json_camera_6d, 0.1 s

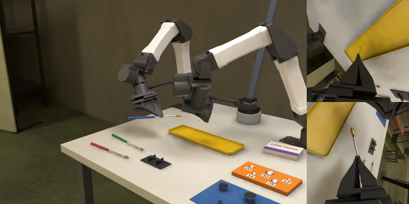R 29 47 1264, 26 83 -49, -13 -47 -87, 4. L 192 66 1221, -4 61 79, -25 76 -60, 0. Camera 498, -4 -96 -28
{"right": {"position": [0.029, 0.047, 1.264], "rotation": [0.957, -0.291, 0.011, -0.134, -0.473, -0.871], "gripper": 0.004}, "left": {"position": [0.192, 0.066, 1.221], "rotation": [0.968, 0.222, -0.120, -0.249, 0.760, -0.600], "gripper": 0.000}}

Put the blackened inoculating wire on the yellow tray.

{"right": {"position": [0.029, 0.047, 1.264], "rotation": [0.957, -0.291, 0.009, -0.135, -0.473, -0.871], "gripper": 0.000}, "left": {"position": [0.207, 0.082, 1.215], "rotation": [0.932, 0.252, -0.262, -0.363, 0.667, -0.650], "gripper": 0.000}}
